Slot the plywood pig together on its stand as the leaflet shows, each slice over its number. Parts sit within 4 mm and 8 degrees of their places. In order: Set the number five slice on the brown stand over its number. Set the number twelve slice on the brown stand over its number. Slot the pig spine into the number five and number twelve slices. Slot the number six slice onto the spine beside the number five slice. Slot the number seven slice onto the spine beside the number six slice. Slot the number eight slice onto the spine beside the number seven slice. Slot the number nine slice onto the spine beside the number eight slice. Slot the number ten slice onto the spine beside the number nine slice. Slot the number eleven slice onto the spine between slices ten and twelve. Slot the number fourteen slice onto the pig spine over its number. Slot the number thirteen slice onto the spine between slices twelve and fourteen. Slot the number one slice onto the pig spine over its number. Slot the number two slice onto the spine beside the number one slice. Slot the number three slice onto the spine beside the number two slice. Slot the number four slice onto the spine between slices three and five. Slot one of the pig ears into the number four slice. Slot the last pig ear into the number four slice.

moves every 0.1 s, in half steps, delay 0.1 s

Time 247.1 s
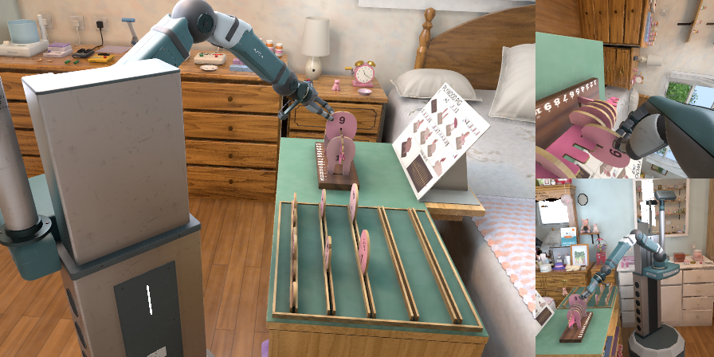C529 R557625582579561498502501600001t516538624i521554625m504553625e462541505

hold
hold
R499500502
R499504502
R500516500
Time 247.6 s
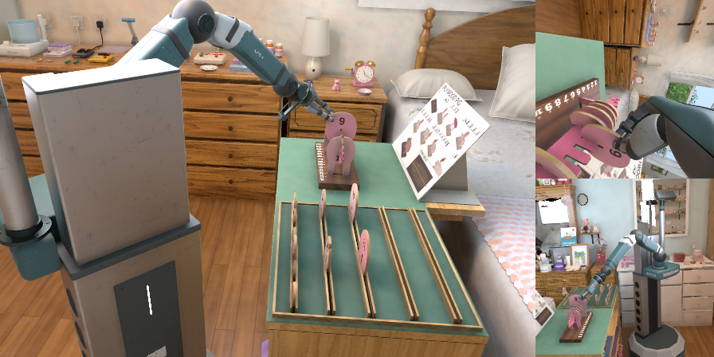C529 R557625582579561498502501600001t516538624i521554625m504553625e463541505

R500528500
R500536500
R500536500
R500536500
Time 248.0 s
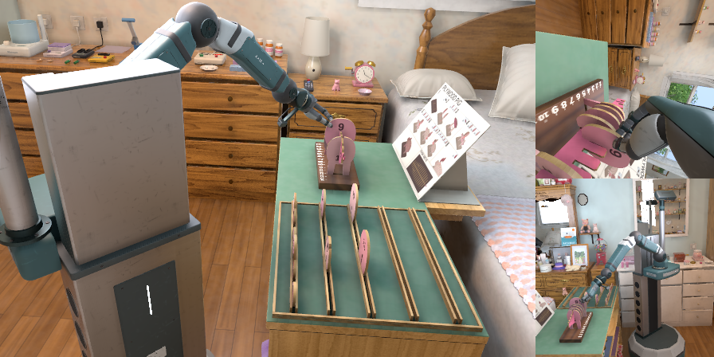C529 R557631582579561498502501600001t516538624i521554625m504553625e464544506

R498534499
R498522499t500514495
hold
hold
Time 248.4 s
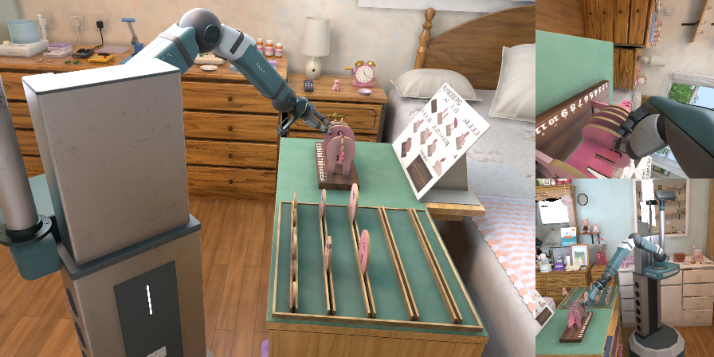C529 R557637582579561498502501600001t516538624i521554625m503553625e466547508

hold
hold
Rt500507498i500495499m501497499
R499500497t501500500i500499500m500499500
R499498497t500498500i500502500m500502500
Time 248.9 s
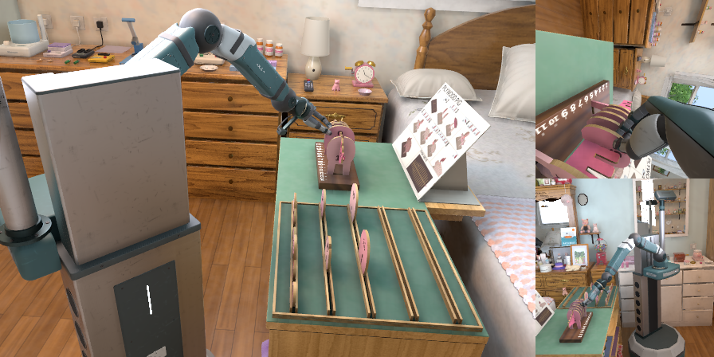C529 R557637582579561498502501600001t516537624i521554626m504554625e466547508

R496494500t500498500i500503500m500503500
R484482500500498500500
R475468499i500501500m500501500
R488444497501500503500t500501500i500502500m500502500
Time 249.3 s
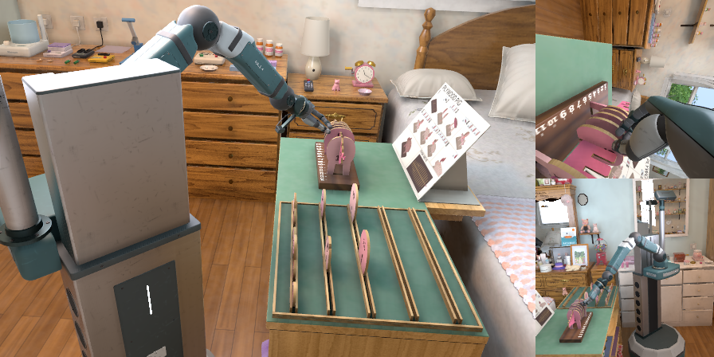C529 R555635582579561498501501600007t516535624i521557626m504556625e465545507

R510430492500504507500t499500500m500502500
R544444473501512510500
R568470457502518513500
R573488453501518510500
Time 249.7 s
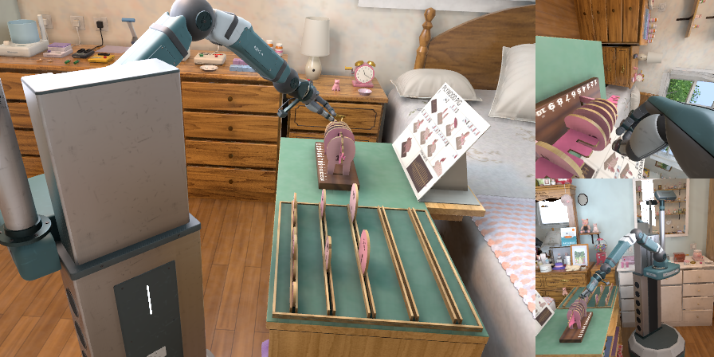C529 R559623578576565494507501600008t515535624i521558626m504558625e462540504

R559492461500514507500
R533494476500508504500
hold
hold
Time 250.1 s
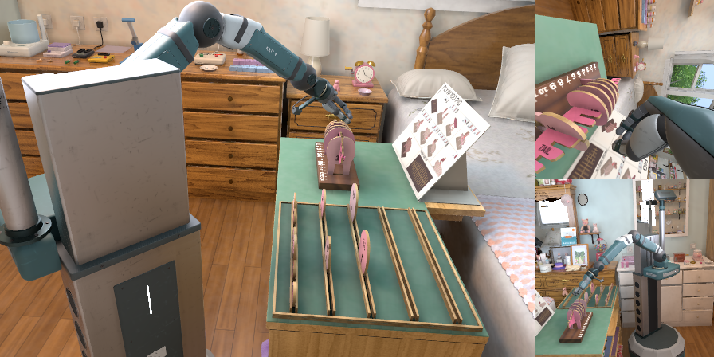C529 R569622571572569488515501599008t515535624i521559626m504558625e467542501

R500498500
hold
hold
B501500499
B504500495
